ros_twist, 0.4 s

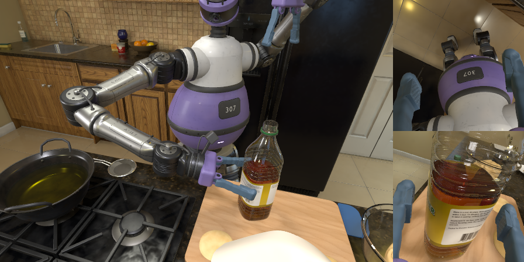R 566 -245 1052, 58 80 -17, 81 -59 -2, 100. L 377 -7 1328, 0 0 -100, 0 -100 0, 100. Camera 878 -580 1446, -74 43 -51, 49 87 2

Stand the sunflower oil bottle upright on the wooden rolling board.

right_twist: {linear: {x: -0.086, y: -0.121, z: 0.062}, angular: {x: 0.00, y: 0.00, z: 0.00}}
right_gripper: {position: 0.100}
left_twist: {linear: {x: 0.000, y: 0.000, z: 0.000}, angular: {x: 0.00, y: 0.00, z: 0.00}}
left_gripper: {position: 0.100}
